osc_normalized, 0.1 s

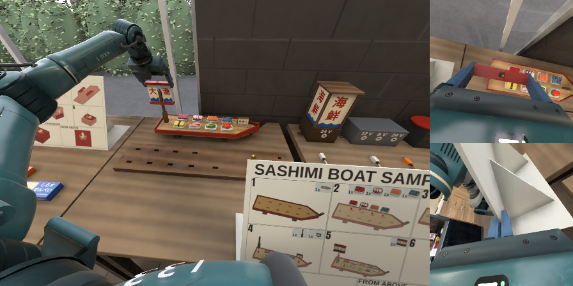R 337 -363 907, -47 77 -44, 83 21 -51, 3. L 643 467 994, 52 13 -84, 24 -97 0, 103. Base. Head 20 40. Camera 110 29 1219, 73 26 -64, 34 -94 0

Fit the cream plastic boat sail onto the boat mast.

[0.000, 0.000, 0.000, 0.000, 0.000, 0.000, 0.99, 0.000, 0.001, -0.038, 0.000, 0.000, 0.000, -0.67, 0.000, 0.000, 0.000, 0.000, 0.000]
